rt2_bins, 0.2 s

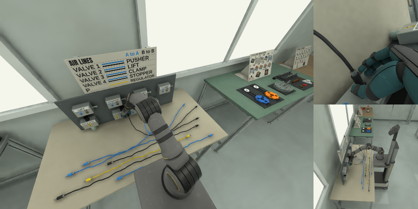R 596 133 84, 34 -22 -92, -5 97 -25, 25, tips 13 21 104, 20 57 105, 5 61 105. Base. Camera 14 127 759, 64 -28 -72, -40 -92 0

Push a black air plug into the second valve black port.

0 116 130 140 129 128 126 181 128 128 128 128 128 128 128 127 128 128 128 128
